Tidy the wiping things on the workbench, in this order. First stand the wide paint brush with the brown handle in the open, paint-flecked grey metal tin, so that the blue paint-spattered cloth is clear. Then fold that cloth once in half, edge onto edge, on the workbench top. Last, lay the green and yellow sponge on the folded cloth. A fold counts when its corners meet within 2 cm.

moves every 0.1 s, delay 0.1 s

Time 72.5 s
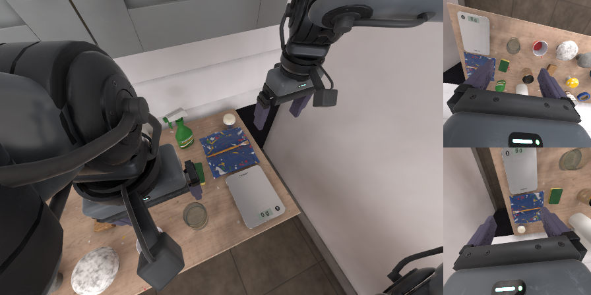C558 R535579319500600500408500461094e598508279 L477574266500600500408500461094e430491200

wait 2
R502499501
R506498503500501501500
R510496505501502502500
R514495506501502503500e513501493
R518494507501502503500e516501490
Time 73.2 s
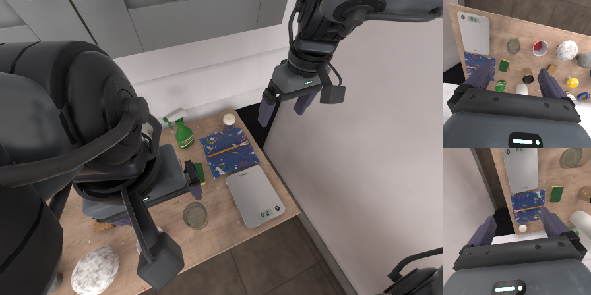C558 R539578321497600501407498463094e602509277 L477574266500600500408500461094e430491200

R522494508501503504500e519503490
R525494508501503505500e522505489
R528494508500504506500e524507487
R530495508500504507500e526510486
R532497507501503508500e529513485
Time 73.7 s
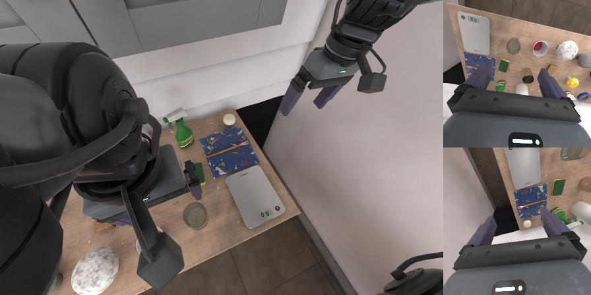C558 R551575325488599502406490469094e612511272 L477574266500600500408500461094e430491200

R533499506501503509500e530516485
R532502505500502509500e530520486
R531506504500501510500e529523487
R529509503500501512500e530528487
R525513501499500513500e528531488
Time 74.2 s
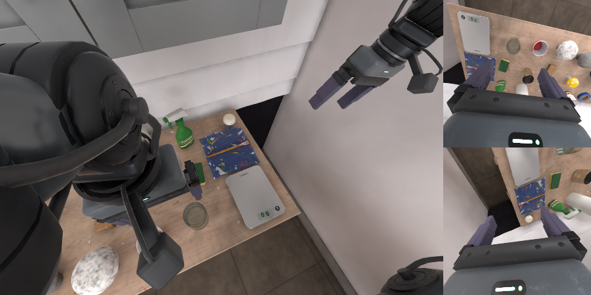C558 R569576328470595504408472472094e629522264 L477574266500600500408500461094e430491200

R520517500499498513500e525535491
R514520500500496514500e523539495
R507523500500494515500e520542498
R499525500500493515500e515544503
R490526500500491515500e510544507
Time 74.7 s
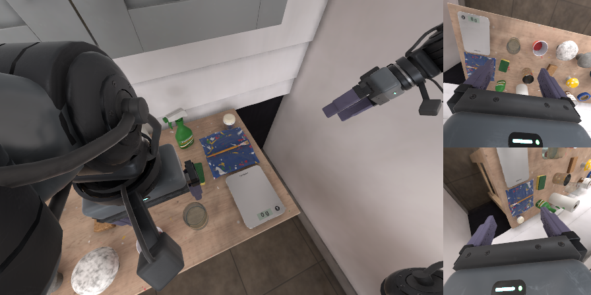C558 R577588328442581499424445465094e644548260 L477574266500600500408500461094e430491200

R482526499500489515500e505544512
R474524498501487515500e500542516
R465522498502486515500
R459519497503484514500e489540525
R454516495504483512500e483537530
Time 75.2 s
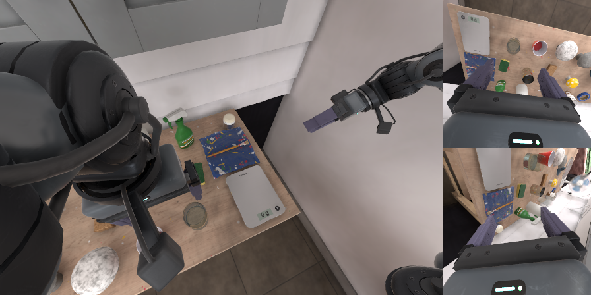C558 R561601326423562482454428447094e643571270 L477574266500600500408500461094e430491200

R449511493505482511500e479528533
R447510491505480510500e473521533
R446508490506480509500e469517534
R447509491508481507500e467511533
R449514494511482505500e465506532
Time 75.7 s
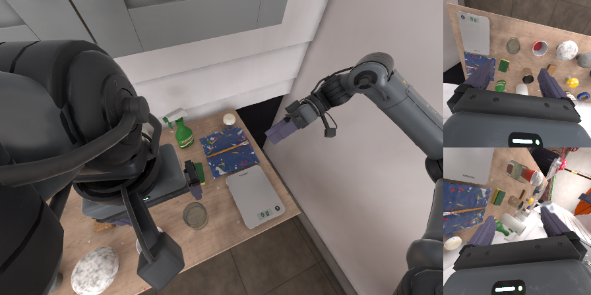C558 R531607322424551460491430429094e627582289 L477574266500600500408500461094e430491200

R453520499513483503500e464499530
R460526505514485500500e464494527
R468531512515488498500e465495524
R475536517517490496500e468493521
R481538520518490494500e469490517
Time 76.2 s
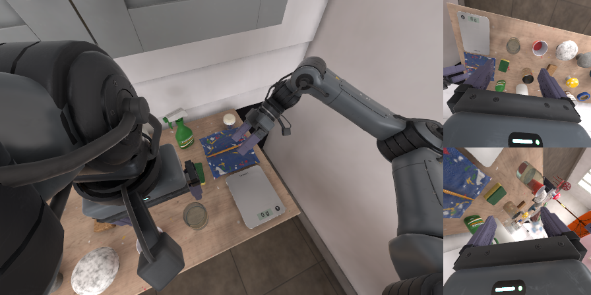C558 R512620325435562455511450414094e611581301 L477573266500600500408500461094e430491200

R488537522518491492500e472489514
R493534524518491491500e473489512
R497530525517491491500e474488510
R500525525516491491500e476487508
R503521524515492491500e480488506
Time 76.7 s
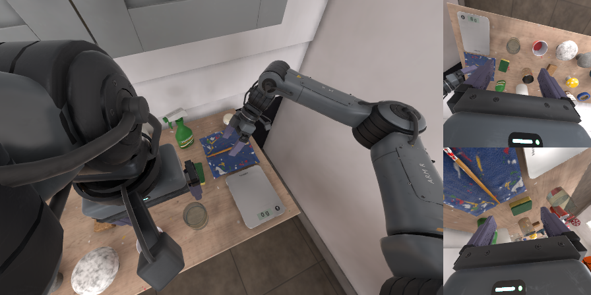C558 R507639338454583469523477405094e595575309 L477574266500600500408500461094e430491200

R505517523514492492500e483490506
R506513522512493492500e483492505
R506509520511494493500e485491503
R506507517509494494500e489492502 Le500500500
R506505514507496495500e492492501
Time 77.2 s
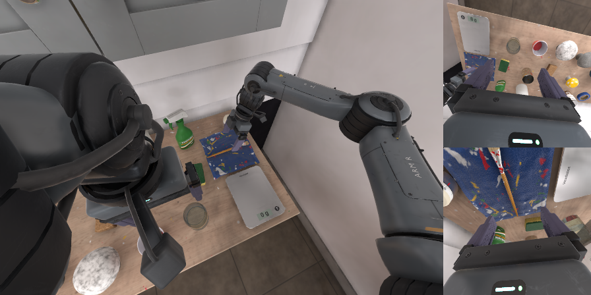C558 R510648351471595485536497407094e583569312 L477575266500600500408500461094e430492200

R505504510505497496500
R502500507504498497500
R501501504
hold
hold
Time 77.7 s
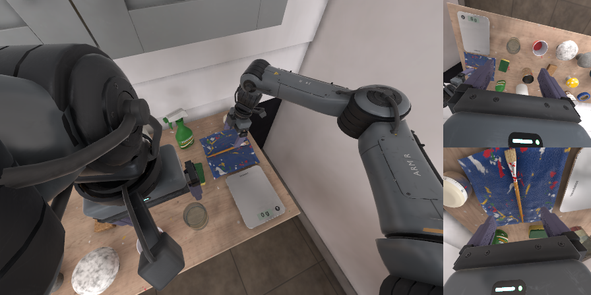C558 R511648354476597490539500408094e581567312 L477574266500600500408500461094e430491200

hold
hold
R500507499500500500460
R501515498500499500460
R501524498500499500460
R501530499500500500460
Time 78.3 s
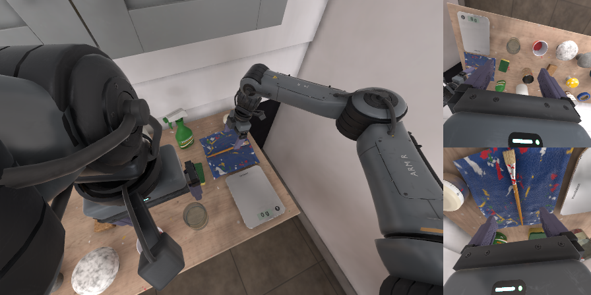C558 R511653354476597490540500408083e581569312 L477574266500600500408500461094e430491200

R500532498500500500460
R500529498500500501467
R500522499
R501516501
R500512501
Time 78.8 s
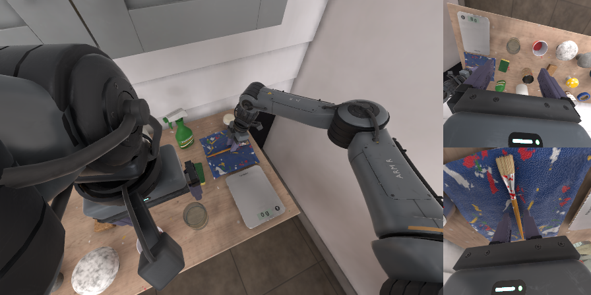C558 R512668353476596489540500408028e579578312 L477574266500600500408500461094e430491200

R500508500
R500505500
hold
hold
hold
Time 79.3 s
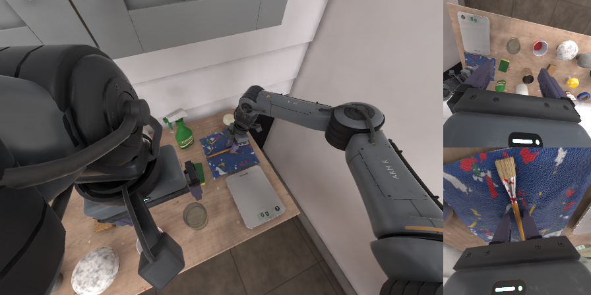C558 R512670353476596490540500408028e579579312 L477574266500600500408500461094e430491200

R500500499
R500497499
hold
R500498500
hold
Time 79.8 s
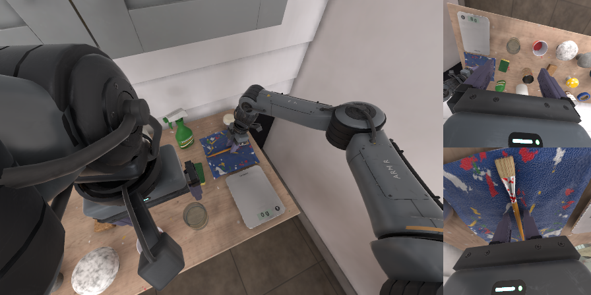C558 R512669353476596490540500408028e579578312 L477574266500600500408500461094e430491200

hold
R500500500500500500479
hold
hold
hold
hold
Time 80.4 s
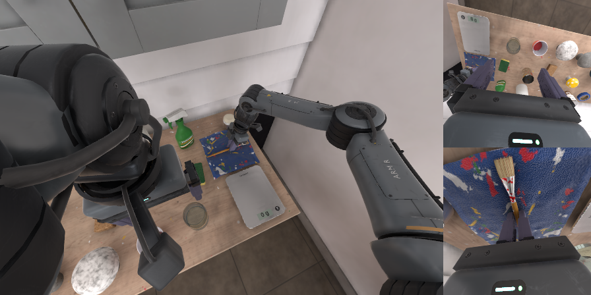C558 R512669353476596490540500408009e579578312 L477574266500600500408500461094e430491200

hold
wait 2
R500493500500499500500 L494504499500497500500
R499483499501498499500 L486509498500494500500e484508502
R497471496505494499500e507481500 L476515498501489499500e472513504
R495462492508489498500 L467520497501484499500e464517503
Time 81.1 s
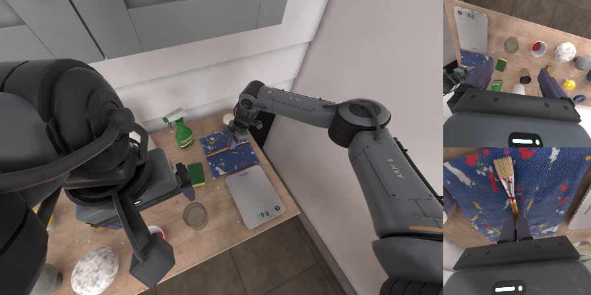C558 R511664353477597491542501409009e580576312 L473576265500600500411501455094e427492201

R493458489510487498500 L461524495501482499500e460520501
R491457486510486498500 L458527494501482499500e462521497
R489455484510486498500e503469497 L457528495502482500500e461525496
R488455483510487498500e500464496 L455528495501482500500e463527494
R488458483509487498500e497461494 L455527495501483500500e467526490
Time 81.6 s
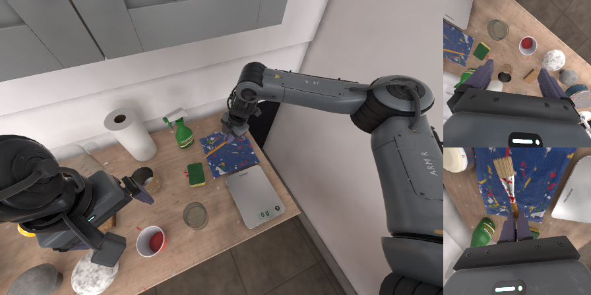C558 R506639345481598505564516425009e585561311 L451591262502600503431504427094e405504200

R487462484509486498500e495465494 L455528494501484500500e466530490
R486466484510486497500e493471494 L455528494501483499500e468531488
R483469485511486497500e490469492 L455528495501482499500
R480473485510486498500e487472492 L455527495502482500500
R479477485510486498500 L457527495502482500500
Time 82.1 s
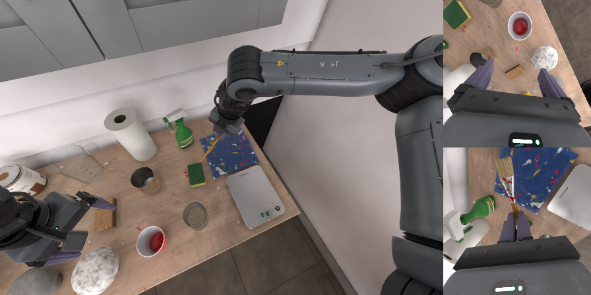C558 R497618336482596520583526451009e580539307 L423608259502600506462507408094e385524191

R476480485510485498500 L460525495501482500500
R474482485510485498500 L463522496501483500500
R471485485511486498500 L472516498501487500500
R470489485511486498500 L483511498501492500500
R467492485511486498500e471487493 L492505499
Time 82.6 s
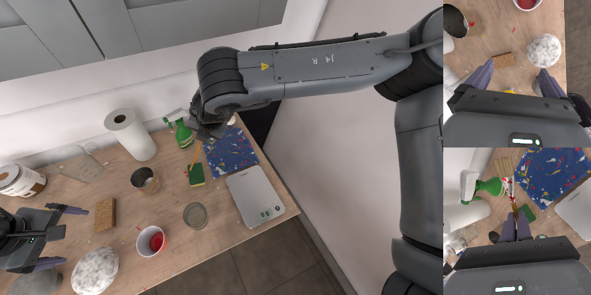C558 R482609327478591534594529482009e569532304 L406619257501600508488509401094e378535184

R465494485511486498500 L498501500500499500500
R462497485510486498500
R461498486510486498500
R460500487511485498500
R459501488511485498500
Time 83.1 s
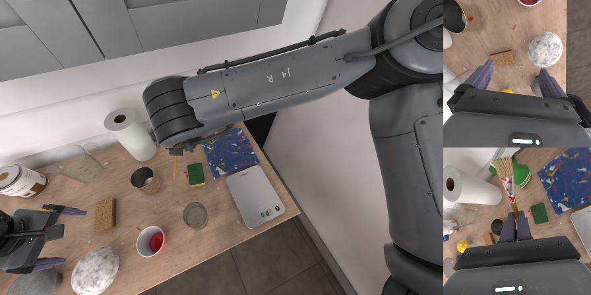C558 R461608319471584546596525514009e550528300 L405619257501600508489508401094e378535184

R459501491511486498500
R459501493511486498500
R460503494511485498500
R461504496511485498500
R461504499510486498500
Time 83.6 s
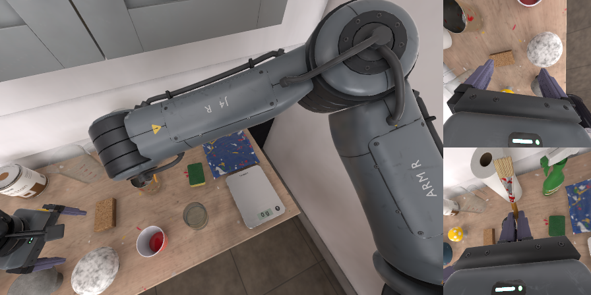C558 R441609316462576552589516542009e535529295 L405619257501600508489508401094e378535184

R461504501510486499500
R462505502511486499500
R465505503510487498500 L500500500
R474504504507490499500
R484502503504494500500
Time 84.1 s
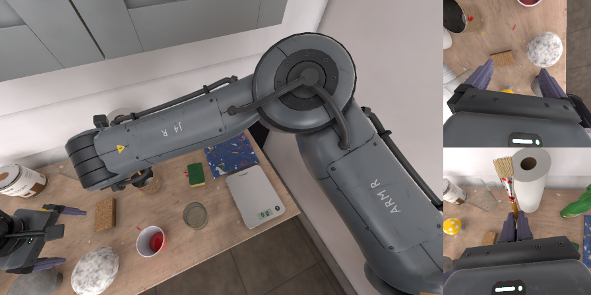C558 R419611317450567555575502566009e521535289 L405619257501600508489508401094e378535184

R493502502502497500500
hold
R500500500
hold
R500501500
R501506499
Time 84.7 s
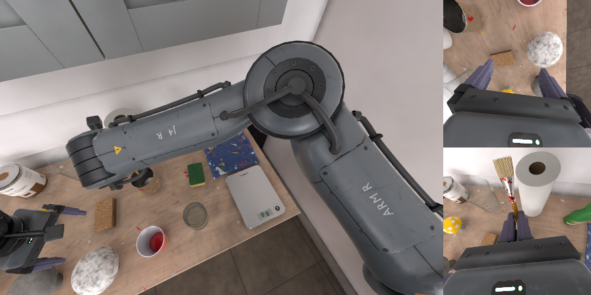C558 R417612317449566555573501568009e520536289 L405619257501600508489509401094e378535184

R503513498
R504522496
R505530495e495510501
R505533494e493513501
R506533493e495517504
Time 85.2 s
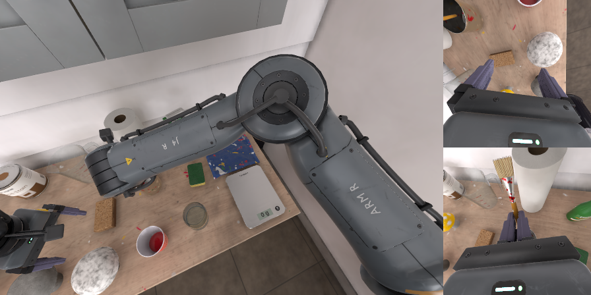C558 R419625315449566555573501568009e518541290 L405619257501600508489509401094e378535184

R506533494e498525509
R505530495e501526510
R504523496
R502516497
R501512498
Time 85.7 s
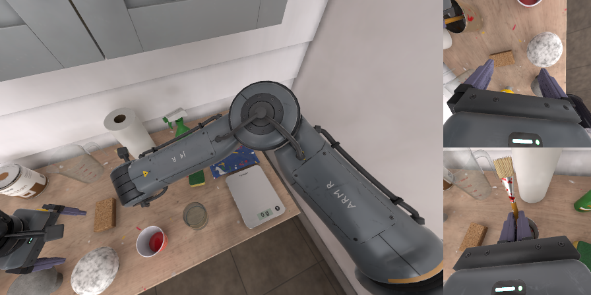C558 R421639312449566555573501568009e517551293 L405619257501600508489509401094e378535184

R501510498e501510503
R501505499e502508504
hold
hold
hold
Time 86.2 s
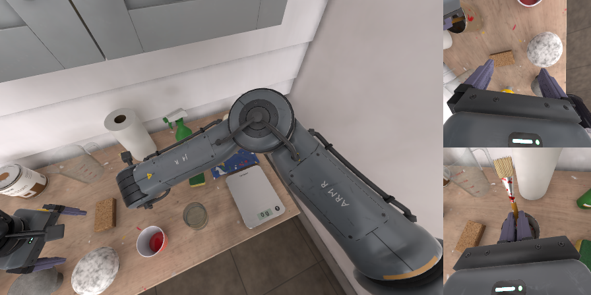C558 R422642312449566555573501568009e517555294 L405619257501600509489509401094e378535184

R500500500500500500519
hold
hold
hold
hold
hold
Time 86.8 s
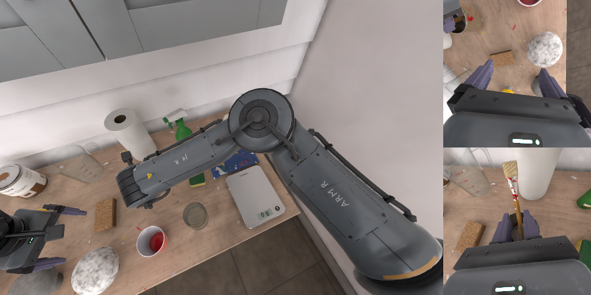C558 R422642312449566555573501568028e517555294 L405619257501600508489509401094e378535184

R501499500
R504494497
R508487493498502499500
R516478488496504499500
R525474487493506498500
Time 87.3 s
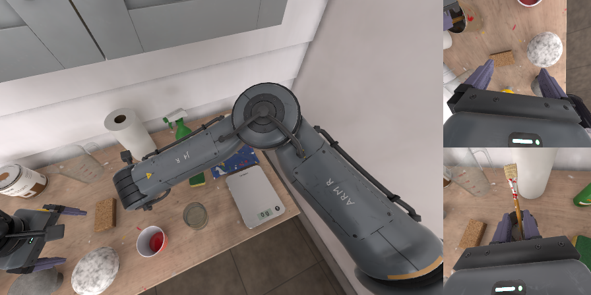C558 R424638309450568554575502566028e518553295 L405619257501600508489509401094e378535184

R533484496490508497500
R538498508488511497500
R543505514488512497500
R543507514488511497500e531498515
R533506510491508498500
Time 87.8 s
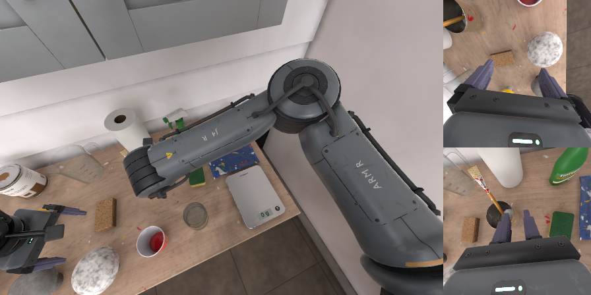C558 R445634311463580548586510551028e531548301 L405619257501600509489509401094e378535184

R520503506494505498500
R509501502
R502500501
hold
hold
B500500499
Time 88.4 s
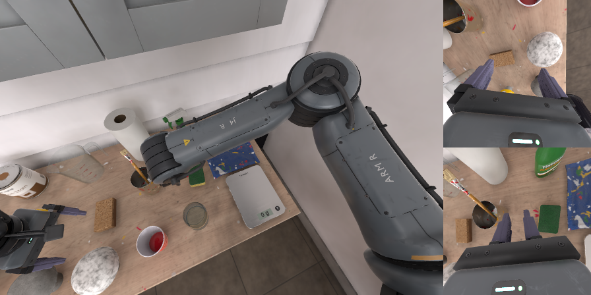C558 R452635313468584544589511544028e539547304 L405619257501600508489509401094e378535184

B500500490
B500500474
B500500457
B500500445
B500500439
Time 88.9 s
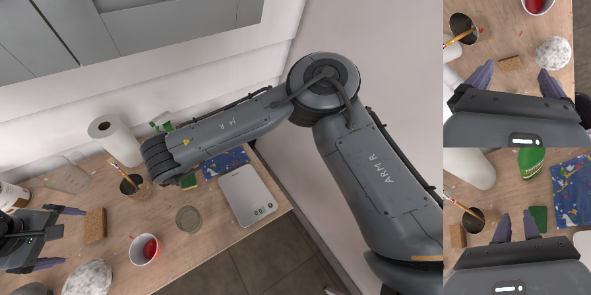C558 R452635313468584544589511544028e539547304 L405619257501600508489509401094e378535184

B500500439
B500500446
B500500459
B500500476
hold
